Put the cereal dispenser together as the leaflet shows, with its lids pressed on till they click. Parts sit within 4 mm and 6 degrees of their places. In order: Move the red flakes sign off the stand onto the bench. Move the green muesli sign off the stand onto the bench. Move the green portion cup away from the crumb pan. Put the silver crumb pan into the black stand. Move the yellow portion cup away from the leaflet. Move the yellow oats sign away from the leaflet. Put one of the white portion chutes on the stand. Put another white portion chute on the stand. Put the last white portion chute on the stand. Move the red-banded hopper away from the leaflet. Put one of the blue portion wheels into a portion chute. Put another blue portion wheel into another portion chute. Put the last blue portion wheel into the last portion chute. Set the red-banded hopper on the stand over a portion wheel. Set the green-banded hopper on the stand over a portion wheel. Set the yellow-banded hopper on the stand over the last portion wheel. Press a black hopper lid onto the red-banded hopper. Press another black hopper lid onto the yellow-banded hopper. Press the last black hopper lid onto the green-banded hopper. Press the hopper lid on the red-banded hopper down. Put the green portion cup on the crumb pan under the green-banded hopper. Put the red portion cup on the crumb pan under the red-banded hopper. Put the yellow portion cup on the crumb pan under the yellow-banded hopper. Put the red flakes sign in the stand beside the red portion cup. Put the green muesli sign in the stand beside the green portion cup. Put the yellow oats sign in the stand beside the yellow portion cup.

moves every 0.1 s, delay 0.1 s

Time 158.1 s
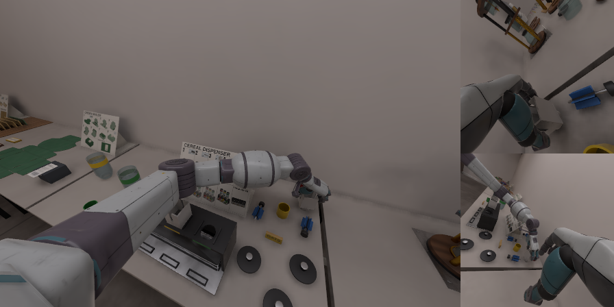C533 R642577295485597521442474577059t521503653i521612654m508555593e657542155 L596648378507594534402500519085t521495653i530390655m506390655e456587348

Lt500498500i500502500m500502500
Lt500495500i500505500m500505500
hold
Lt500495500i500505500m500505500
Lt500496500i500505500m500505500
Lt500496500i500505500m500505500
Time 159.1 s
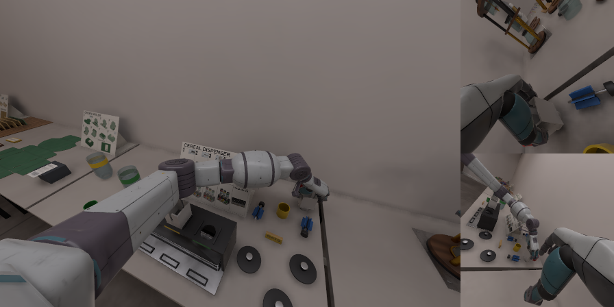C533 R642577295485597521442474577059t521503653i521612654m508555593e656542155 L596648378507594534402500519064t522486653i530402655m506402655e456587348

Lt500494500i500503500m500502500
Lt500486499i499508499m500504499
Lt501479498i499512499m500506499
Lt501481498m500506498
Lt501480497i500514498m500508498
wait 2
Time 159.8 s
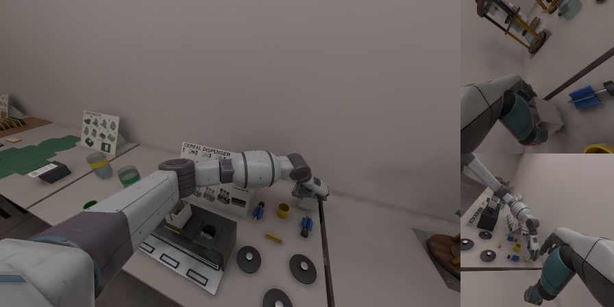C533 R642577295485597521442474577059t521503653i521612654m508555593e656542155 L596648378507594534402500519061t522484653i530403655m506402655e456587348

L500488500i500513498e499491503
L497475499e496485506
L486465494500503500500e484482508
L472466487500507501500
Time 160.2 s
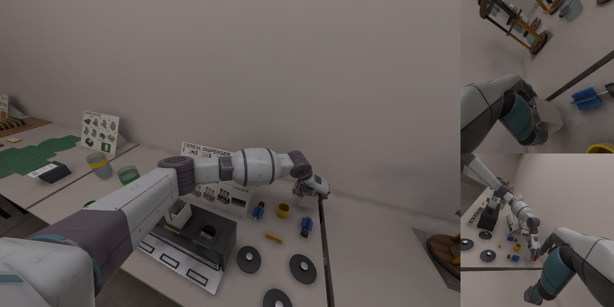C533 R642577295485597521442474577059t521503653i521612654m508555593e656542155 L595643378507594534402500519061t521484653i530403655m506403654e456584350

L461468483500512501500
L454473480500516501500
L452480479500519502500
L454481480500520502500
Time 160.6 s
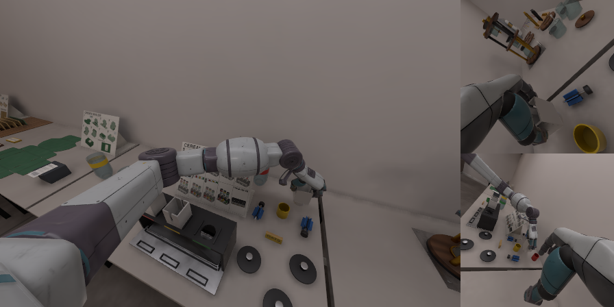C533 R642577295485597521442474577059t521503653i521612654m508555593e657542155 L581630371511594534406499534061t521484653i530403655m506403654e440578352

L457484481499520502500e463487498
L458486482499520502500
L460486483500520502500
L461487483500520503500
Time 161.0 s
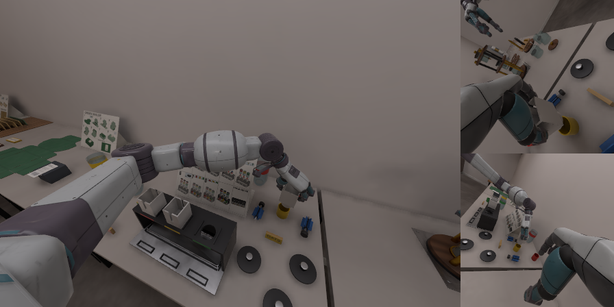C533 R642577296485597521442474577059t521503653i521612654m508555593e656542155 L563623363519593530420497560061t521484653i530403655m506403654e423574351

L463487484500520503500
L464488484500520502500
L464488485500520502500
L464488485500520502500e479490496
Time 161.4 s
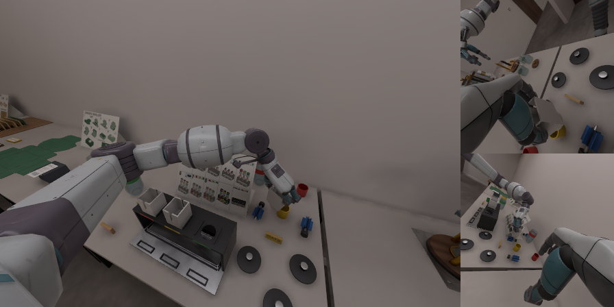C533 R642577295485597521442474577059t521503653i521612654m508555593e657542155 L547618355525593526440494580061t521484653i530403655m506403654e411571349

L464488485501520502500
L464489485501520502500
L464489485501520501500
L463489485500520501500
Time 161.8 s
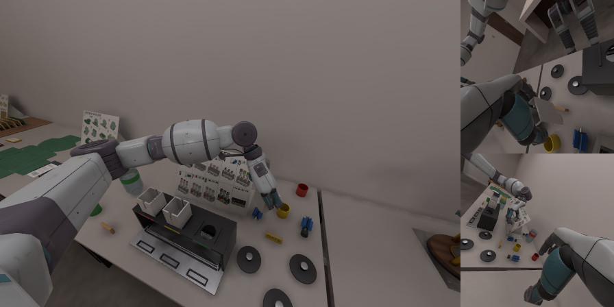C533 R642577295485597521442474577059t521503653i521612654m508555593e657542155 L532612349530593520466491594061t521484653i530403655m506403654e402568346

L462489484500520502500
L462488484501520502500e481489493
L461488483501520501500e479488492
L459487482501520501500e477489490
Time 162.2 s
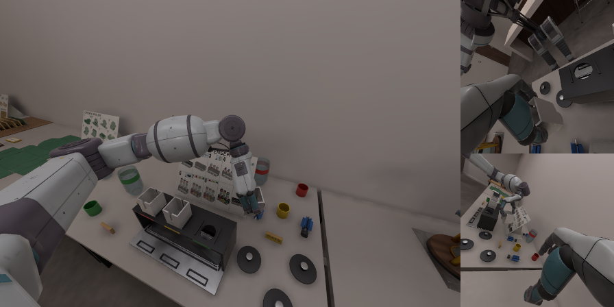C533 R642577295485597521442474577059t521503653i521612654m508555593e657542155 L516608342534593512494489599061t521484653i530403655m506403654e393565343

L456487480501520501500e475491487
L453486480501519501500e471489484
L451489478501518501500e468489481
L451491477501517501500e468489479
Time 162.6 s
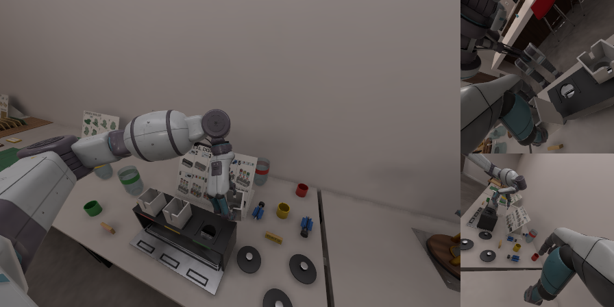C533 R642577296485597521442474577059t521503653i521612654m508555593e656542155 L498602333537593504522487597061t521484653i530403655m506403654e381560337

L458497479500512501500e471490479
L467506482500507501500
L481514487500504501500
L492516492
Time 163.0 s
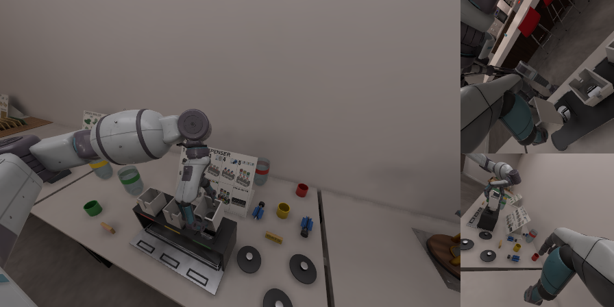C533 R642577295485597521442474577059t521503653i521612654m508555593e657542155 L479601324537593499539485591061t521484653i530403655m506403654e367556326

L498511497
L500504500
hold
hold
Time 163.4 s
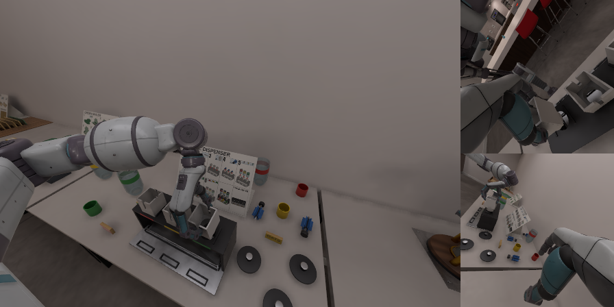C533 R642577295485597521442474577059t521503653i521612654m508555593e656542155 L478605322536593498540486591061t521484653i530403655m506403654e366557325

hold
hold
hold
L500503502
L500506503499499500500
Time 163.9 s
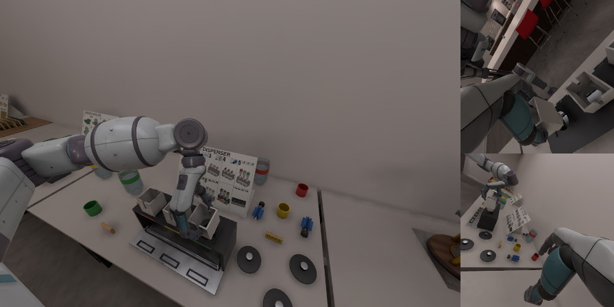C533 R642577295485597521442474577059t521503653i521612654m508555593e657542155 L478605322536593498540486591061t521484653i530403655m506403654e366557325

L499507503
L499506503
L500505502
L500503501
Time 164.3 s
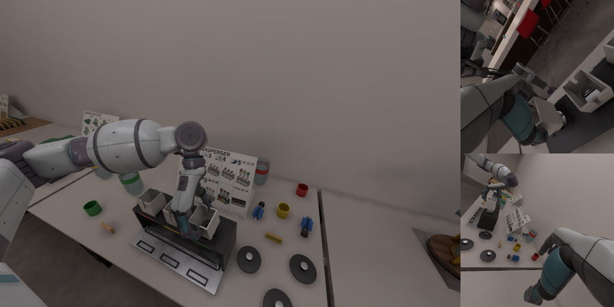C533 R642577295485597521442474577059t521503653i521612654m508555593e657542155 L478608323536593498539487591061t521484653i530403655m506403654e366559325

L500503500500500501500
L500504500
L500504499
L499502498
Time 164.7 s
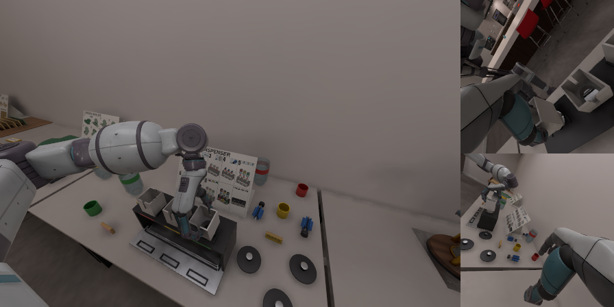C533 R642577295485597521442474577059t521503653i521612654m508555593e656542155 L478610323536593497540487591061t521484653i530403655m506403654e366559325

L498501497
L498501496
hold
L500502499
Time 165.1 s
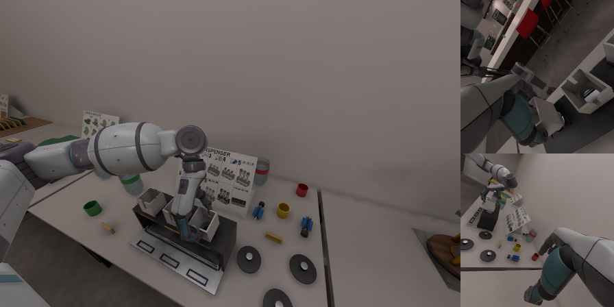C533 R642577295485597521442474577059t521503653i521612654m508555593e657542155 L477610322536593498539487591061t521484653i530404655m506403654e366559325

L501503502497500501500
L502502504495500502500
L503502507493500503500
L504502508492500504500
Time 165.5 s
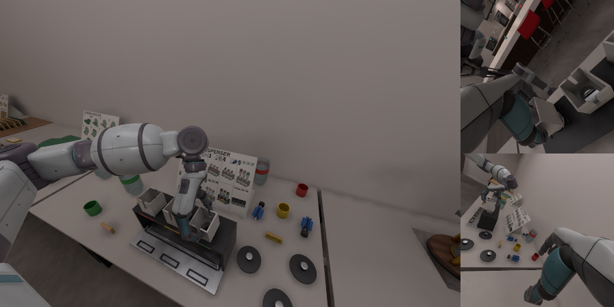C533 R642577295485597521442474577059t521503653i521612654m508555593e657542155 L478611323534594494540491591061t521484653i530404655m506403654e368561327

L503502506494500503500
Lt503479498m500507499
hold
L499499499
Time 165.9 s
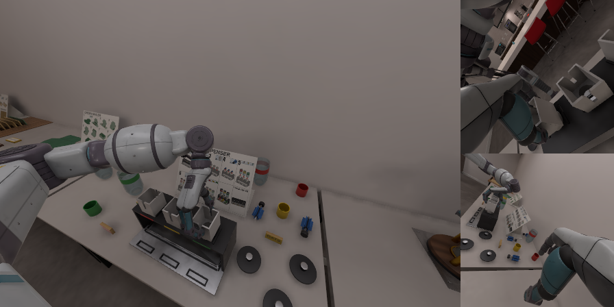C533 R642577295485597521442474577059t521503653i521612654m508555593e656542155 L479612325531594487540499592061t522484653i530404655m506403655e371562328

hold
hold
L500505501499500500500
L500509502498500500500
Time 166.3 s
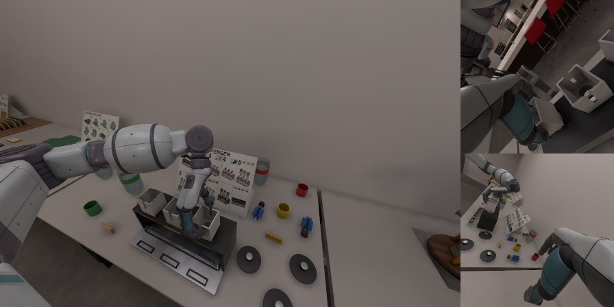C533 R642577295485597521442474577059t521503653i521612654m508555593e657542155 L479612325531594488540499592061t522484653i530404655m506403655e371562328

L500509502498500500500
L500506501
L500505500
L501504500
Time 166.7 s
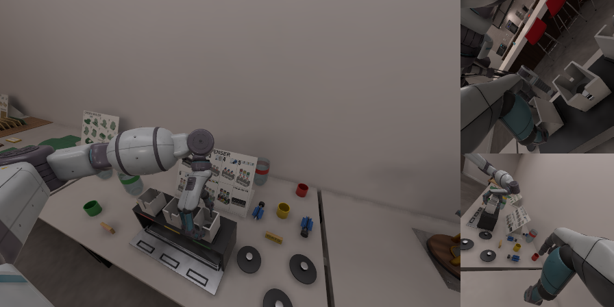C533 R642577295485597521442474577059t521503653i521612654m508555593e657542155 L479616326531594486540501592061t522484653i530404655m506403655e371564328

L501504500
L500505500e500499500
Le500498500
hold
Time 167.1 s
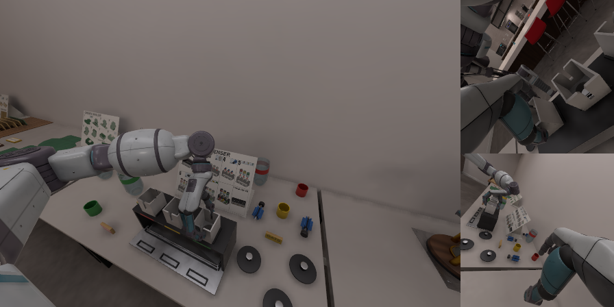C533 R642577295485597521442474577059t521503653i521612654m508555593e656542156 L479617326531594486540501592061t522484653i530403655m506403655e371564329

Lt500480497
L500500500
Lt500485499i500510499m500505499
Lt500495500i500503500m500502500
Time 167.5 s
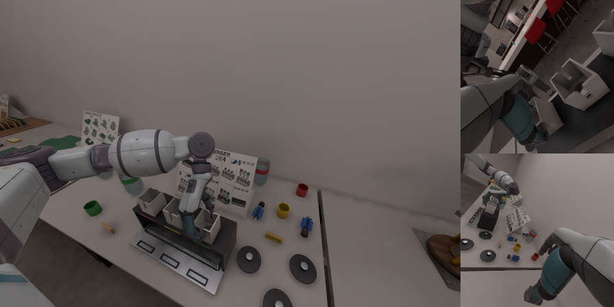C533 R642577295485597521442474577059t521503653i521612654m508555593e657542155 L479618326531594486540501592061t522484653i530403655m506403655e371564329

Lt501500500i500499500m500499500
Lt501500500
Lt501500500i500499500m500499500
Lt500501500i500499500m500499500
Lt500503500i500497500m500497500
Lt500506500i500493500m500493500
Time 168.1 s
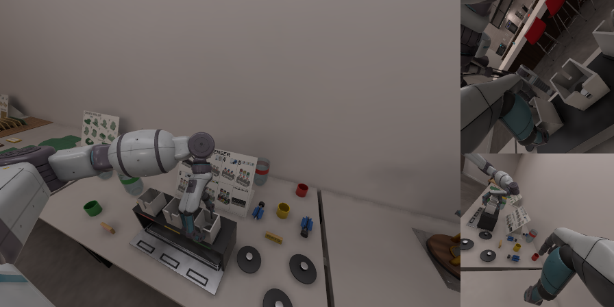C533 R642577295485597521442474577059t521503653i521612654m508555593e657542155 L479618326531594486540501592066t522487653i530401655m506401655e371564329

Lt500508500i500490500m500490500
Li500491500m500491500
Lt499503500
hold
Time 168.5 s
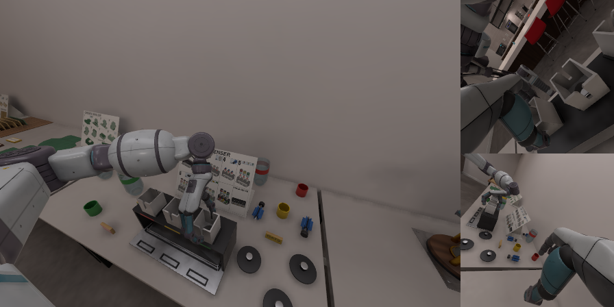C533 R642577295485597521442474577059t521503653i521612654m508555593e657542155 L479618326531594486540501592083t522494653i530391655m506391655e371564329

hold
hold
L500488500t500503500i500497500m500497500
L501474500t500507500i500493500m500493500
L507461500500499500500t500510500i500490500m500490500
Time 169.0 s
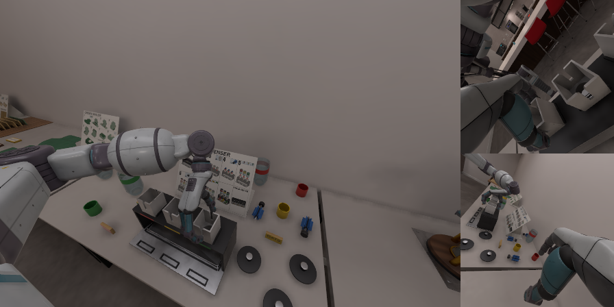C533 R642577295485597521442474577059t521503653i521612654m508555593e657542155 L479614326531594486540501592088t521496653i530388655m506388655e371563329

L516456500500497501500t500509500i500491500m500491500e512486513
L530459500500492502500
L542466501500487502500
L550474504500484502500
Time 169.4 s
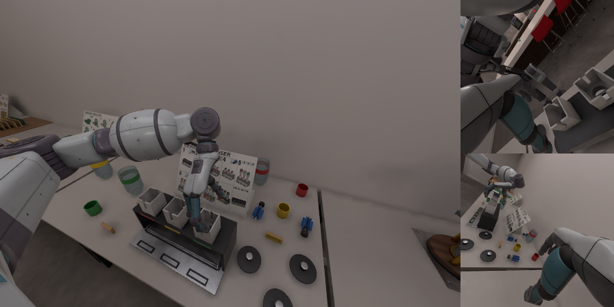C533 R642577295485597521442474577059t521503653i521612654m508555593e657542156 L488597326531595489532501595109t521506653i530377655m506378655e376558334

L551478510501483503500
L548484518501481503500e535494520
L544489525500480502500e530493516
L539492530500480502500e525494513
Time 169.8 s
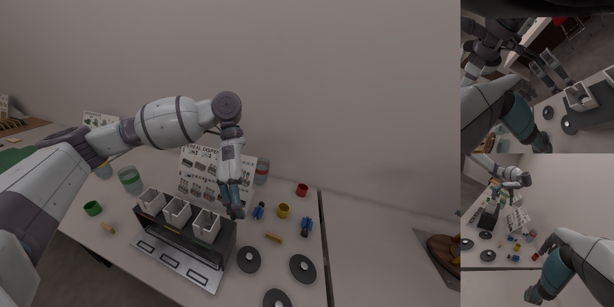C533 R642577295485597521442474577059t521503653i521612654m508555593e656542155 L508589332527596498507501600109t521507653i530377655m506378655e391557344

L535495533500480502500e523496511
L532497534500480502500e521496509
L530498535500480503500e519496508
L528499535500480503500e520495508
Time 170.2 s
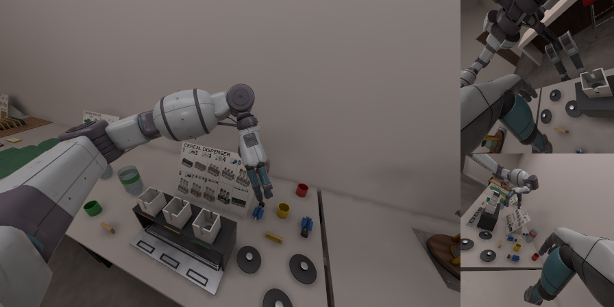C533 R642577295485597521442474577059t521503653i521612654m508555593e657542155 L524587347521598504475501597109t521507653i530377655m506378655e405554349

L527500535500480502500e516495506
L525500535499480502500e517496506
L525499536499480502500e518495506
L525501537499480503500e519496506
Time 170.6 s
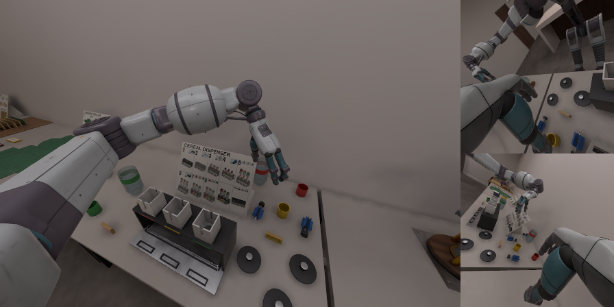C533 R642577295485597521442474577059t521503653i521612654m508555593e657542155 L533586360515599507452501588109t521507653i530377655m506378655e411552352

L524501537499480503500e519495505
L523503538499480502500e519496505
L523504539499480502500e520496505
L521507541498480502500e521497505
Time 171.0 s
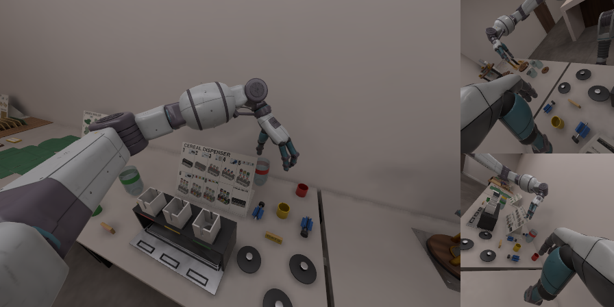C533 R642577295485597521442474577059t521503653i521612654m508555593e656542155 L543587376508599507429501570109t521507653i530377655m506378655e419550354

L519508543498480501500e520498504
L515512546499480501500e518500503
L511516548498480501500e517502503
L504523549498481501500e514505502
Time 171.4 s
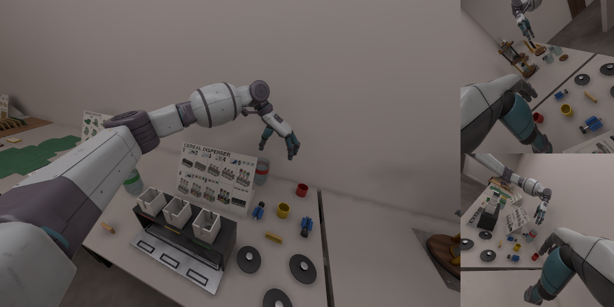C533 R642577295485597521442474577059t521503653i521612654m508555593e657542155 L550592396503600504410501544109t521507653i530377655m506378655e431550356

L496529549498481501500
L490533546499482501500
L486537542499484501500
L487537534499488500500
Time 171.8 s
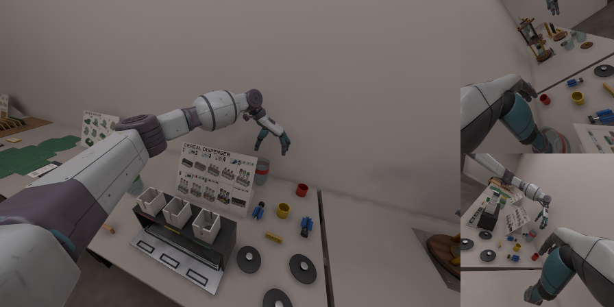C533 R642577295485597521442474577059t521503653i521612654m508555593e657542155 L547605415500600500402500520109t521507653i530377655m506378655e434554356

L490534526500492500500e503512499
L494530514e502510499
L498523505e500509499
L499514500e499506499
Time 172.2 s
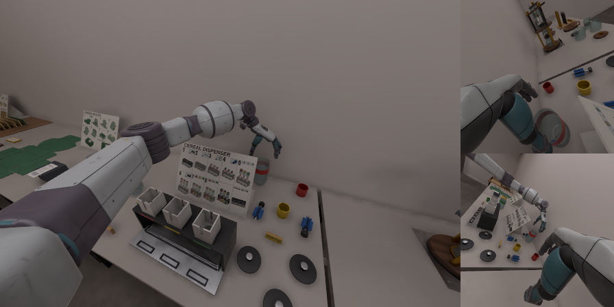C533 R642577295485597521442474577059t521503653i521612654m508555593e656542155 L545616422500600500401500514109t521507653i530377655m506378655e436559356

hold
hold
hold
hold
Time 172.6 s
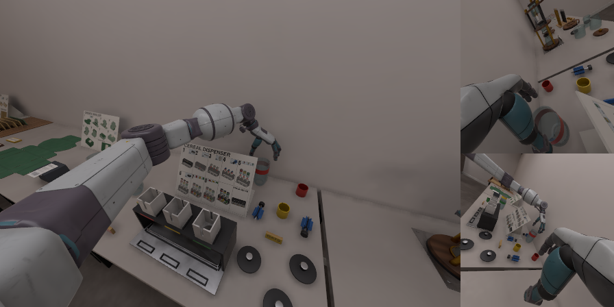C533 R642577295485597521442474577059t521503653i521612654m508555593e657542156 L544618422500600500401500514109t521507653i530377655m506378655e435560356

hold
hold
hold
L499511501
L498522502
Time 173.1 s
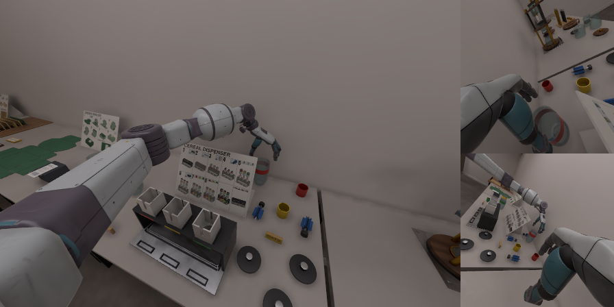C533 R642577295485597521442474577059t521503653i521612654m508555593e657542156 L544619422500600500401500514109t521507653i530377655m506378655e436560356

L498531502
L499531502
L499528501
L500520500500500500500e502507499
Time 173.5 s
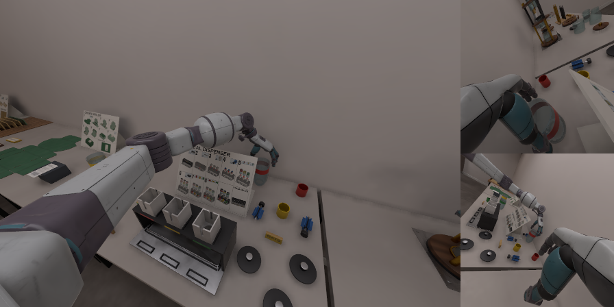C533 R642577295485597521442474577059t521503653i521612654m508555593e657542155 L544632422500600500401500514109t521507653i530377655m506378655e437567355

L500509500
hold
hold
L500500500
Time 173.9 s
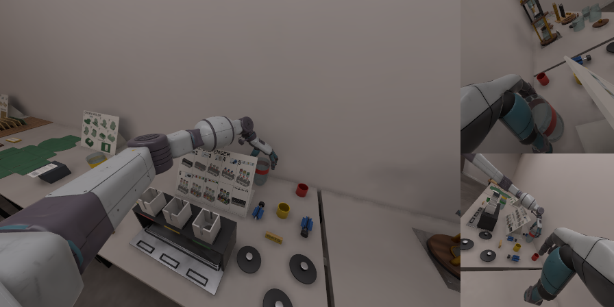C533 R642577295485597521442474577059t521503653i521612654m508555593e657542155 L544634422500600500401500513109t521507653i530377655m506378655e437567355

Lt500499500i500501500m500501500
Lt500495500i500504500m500504500
Li500504500
Lt500496500i500504500m500504500
Lt500496500i500504500m500504500
Lt500496500i500504500m500504500
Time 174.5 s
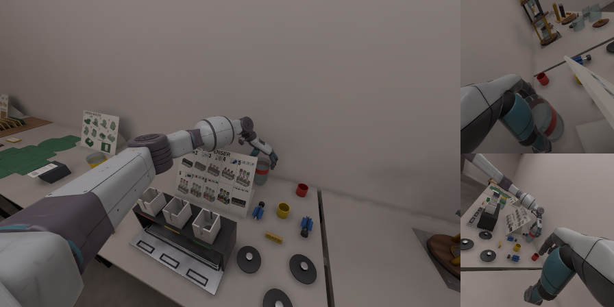C533 R642577295485597521442474577059t521503653i521612654m508555593e656542155 L544634422500600500401500514100t521502653i530382655m506382655e437567355

Lt500496500i500504500m500504500
Lt500496500i500504500m500504500
Lt500496500i500504500m500504500
Lt500496500i500504500m500505500
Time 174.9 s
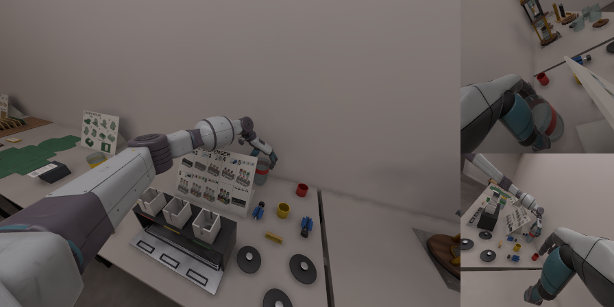C533 R642577295485597521442474577059t521503653i521612654m508555593e656542155 L544634422500600500401500514090t521497653i530387655m506387655e437567355

Lt500496500i500504500m500505500
Lt500501500i499500500m500500499
Lt500493500i500504500m500501499
Lt500485500i500508500m500504499
Lt501480500i500512500m500506500
hold
Lt501481499i500513500m500508500
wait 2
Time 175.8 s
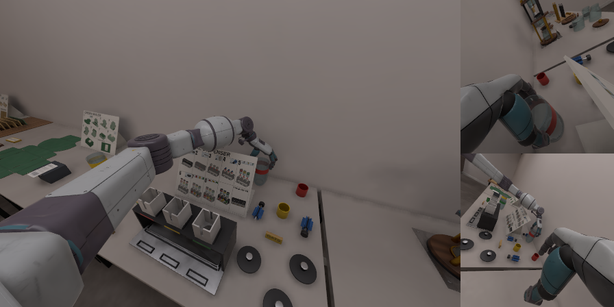C533 R642577295485597521442474577059t521503653i521612654m508555593e656542155 L544634422500600500401500514082t522492653i530391655m506390655e437567355

L500488500
L497476501
L483467505499498500500
L467469508498496500500e475484500
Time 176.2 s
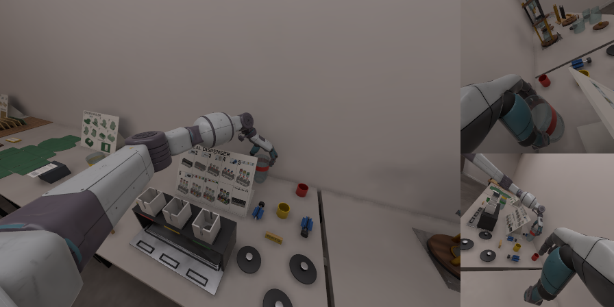C533 R642577295485597521442474577059t521503653i521612654m508555593e656542155 L541626423500600500401500513082t522492653i530391655m506390655e434564355

L455473513497494499500e467486498
L449478516496492498500e465490496
L446486516496492498500e463496493
L446484517498492497500e462495492
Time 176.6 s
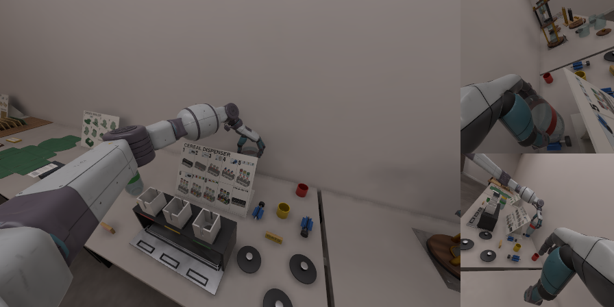C533 R642577295485597521442474577059t521503653i521612654m508555593e657542155 L521617429502600495400502502082t522493653i530391655m506390655e419560353

L446487517499492497500e463496490
L445488517500492496500e463498488
L445491517501492496500e464499487
L445493518502492496500e465499486
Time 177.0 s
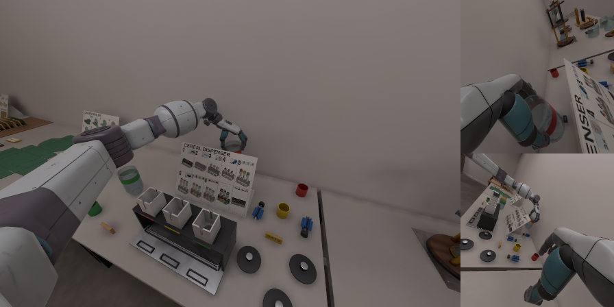C533 R642577295485597521442474577059t521503653i521612654m508555593e656542155 L501612436508600496401507492082t522493653i530391655m506390655e407559350

L446495519504491496500e466501485
L446496521504490495500e468501485
L446499521503490496500e473501486
L447501522503489497500e477501488
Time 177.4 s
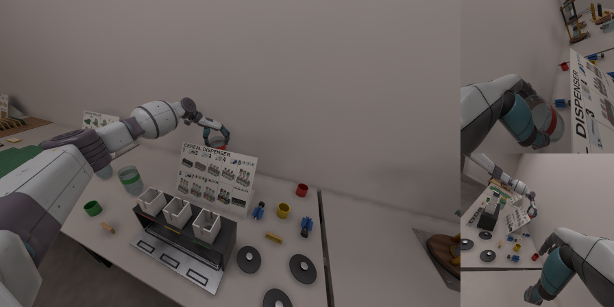C533 R642577295485597521442474577059t521503653i521612654m508555593e657542155 L478610444514599502403514479082t522493653i530391655m506390655e393559344

L449502524502486498500e480500489
L448506524501484500500e483498491
L450507524499483501500
L450506524498482503500
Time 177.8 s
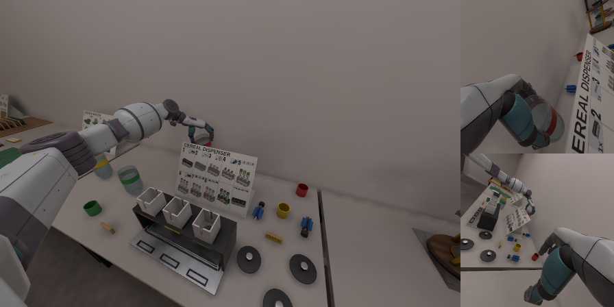C533 R642577295485597521442474577059t521503653i521612654m508555593e657542155 L456612454515599507410517460082t522493653i530391655m506390655e385559339

L452508522497482504500
L453507519497481505500e494493498
L453506515496481506500e493488497
L452505509495482507500
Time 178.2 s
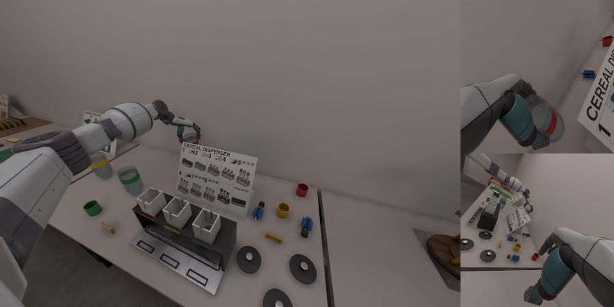C533 R642577295485597521442474577059t521503653i521612654m508555593e656542155 L435615463508600505423509436082t522493653i530391655m506390655e382557338

L450505498496486506500
L452507488497490505500
L461515485499494503500
L475522488
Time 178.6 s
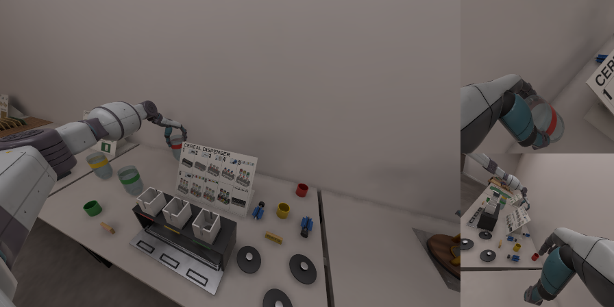C533 R642577295485597521442474577059t521503653i521612654m508555593e656542155 L414618461501600500436500423082t522493653i530391655m506390655e376554334

L489526493
L498521499
L502513501
L501504500
